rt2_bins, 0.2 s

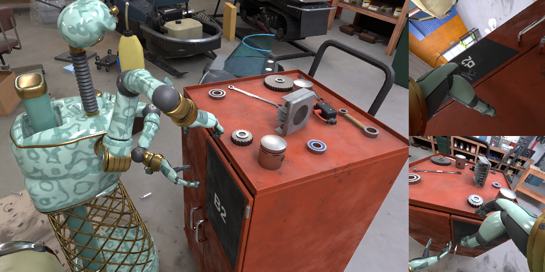R 289 -319 1046, 11 46 -88, 92 -38 -9, 63, tips 13 1 104, 17 77 105, 3 77 106. L 314 -204 773, 95 -14 -28, 14 99 0, 80, tips 12 7 104, 18 -86 105, 4 -85 105. Camera -5 -885 1502, 38 71 -59, 89 -46 2

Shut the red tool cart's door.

0 128 128 128 128 128 128 55 128 128 128 128 128 128 128 128 128 113 136 129 128 127 106 1 128 128 128 128 128 128 128 128 128
